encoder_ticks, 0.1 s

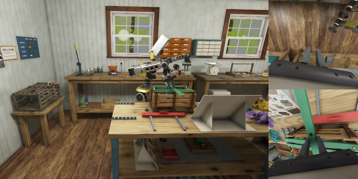R joints 102 94 -86 102 -77 87 64, 388 -457 1077, 31 22 -93, -76 -53 -37, 26. L joints 126 83 -107 104 -81 107 -48, 360 430 1092, 0 0 -100, -94 -33 0, 19. Torso joints 432. Base. Camera 663 -1672 1403, -45 85 -28, 88 47 1
3213,3117,1074,3204,1167,3037,2776,26,3484,2991,826,3236,1127,3266,1498,19,432,0,0,2048

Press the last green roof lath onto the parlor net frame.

3211,3110,1084,3231,1219,3068,2656,0,3485,2990,827,3235,1128,3266,1498,19,431,0,0,2048
